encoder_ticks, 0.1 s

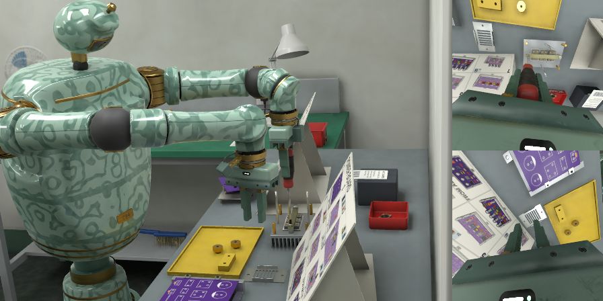R joints 104 2 -104 63 -108 98 -65, 545 6 174, -1 -1 -100, -100 -7 1, 25. L joints 92 43 -79 97 128 -121 -72, 507 225 207, 1 1 -100, -22 97 1, 29. Torso joints 333. Base. Camera 1336 -1172 754, -56 78 -29, 82 56 -8
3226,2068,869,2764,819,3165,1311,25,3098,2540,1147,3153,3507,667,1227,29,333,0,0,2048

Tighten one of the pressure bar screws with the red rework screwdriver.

3226,2068,869,2763,819,3165,1310,25,3043,2535,1220,3151,3510,614,898,19,333,0,0,2048
